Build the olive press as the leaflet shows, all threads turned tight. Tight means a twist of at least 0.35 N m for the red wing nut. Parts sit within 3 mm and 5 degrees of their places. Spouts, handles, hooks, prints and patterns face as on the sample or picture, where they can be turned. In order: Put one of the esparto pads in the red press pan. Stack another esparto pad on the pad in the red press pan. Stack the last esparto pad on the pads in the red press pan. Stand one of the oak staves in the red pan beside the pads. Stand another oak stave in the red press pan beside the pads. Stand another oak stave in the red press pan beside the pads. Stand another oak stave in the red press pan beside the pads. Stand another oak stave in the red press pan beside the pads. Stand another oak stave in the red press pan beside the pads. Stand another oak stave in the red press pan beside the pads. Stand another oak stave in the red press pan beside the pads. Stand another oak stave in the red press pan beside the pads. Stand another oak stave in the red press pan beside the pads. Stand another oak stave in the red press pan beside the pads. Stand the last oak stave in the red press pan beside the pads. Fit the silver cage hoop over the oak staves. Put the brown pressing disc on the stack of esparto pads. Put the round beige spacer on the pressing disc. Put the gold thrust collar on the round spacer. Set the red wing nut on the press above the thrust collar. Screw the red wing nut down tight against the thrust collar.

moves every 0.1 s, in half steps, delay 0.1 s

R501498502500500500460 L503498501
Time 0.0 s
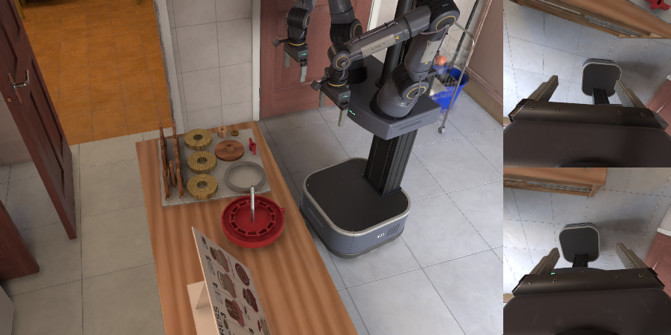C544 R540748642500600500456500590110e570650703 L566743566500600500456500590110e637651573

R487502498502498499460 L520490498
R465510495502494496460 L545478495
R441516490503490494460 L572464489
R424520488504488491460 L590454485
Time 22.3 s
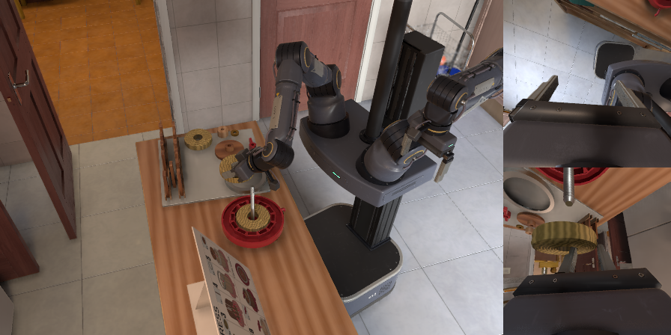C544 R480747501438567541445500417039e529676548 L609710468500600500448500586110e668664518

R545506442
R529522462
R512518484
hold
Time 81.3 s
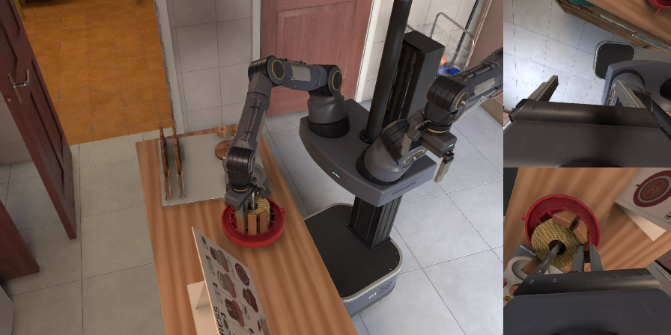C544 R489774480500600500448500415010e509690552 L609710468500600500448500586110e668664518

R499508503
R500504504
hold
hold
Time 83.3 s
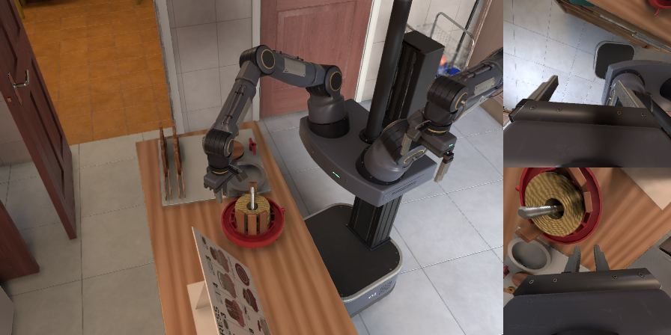C544 R472769496500600500440500420025e502686564 L609710468500600500448500586110e668664518

R439504590500528500500
R439502590500528500500
R440502588500528500500
R440504588500528500500
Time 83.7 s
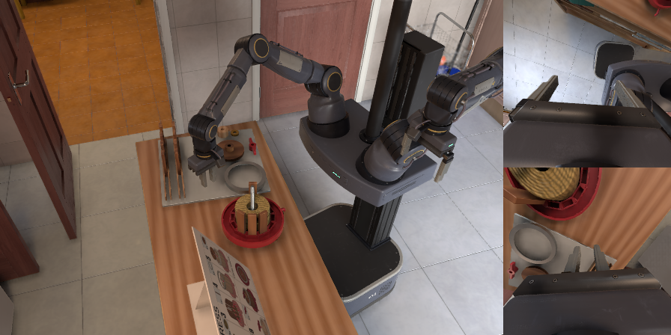C544 R459770514500600500425500434025e498683576 L609710468500600500448500586110e668664518

R441504587500528500500
R440504588500528500500
R441504587500528500500
R441502587500528500500
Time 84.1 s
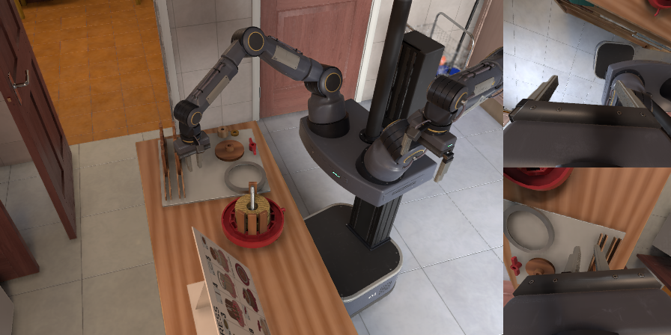C544 R446771533500600500413500451025e495682587 L609710468500600500448500586110e668664518

R439504590501528502500
R440508585501528502500
R449512576500526500500
R460514560500520500500
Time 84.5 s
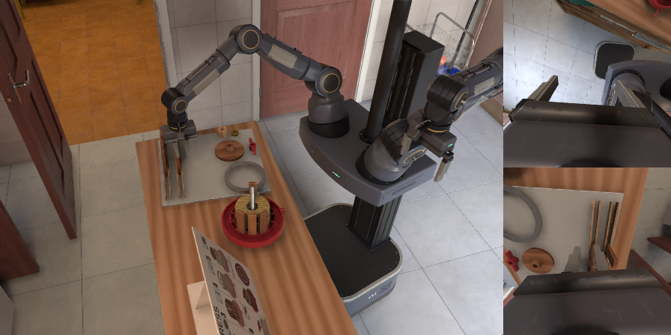C544 R433773551500600500405500470025e492684594 L609710468500600500448500586110e668664518

R476510539500512500500
R491504517
hold
hold
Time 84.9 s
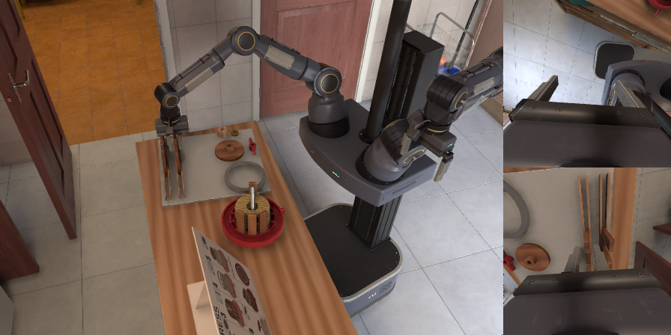C544 R427775560500600500402500480025e490687598 L609710468500600500448500586110e668664518

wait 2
R502498499
R503498498
R503498498
hold
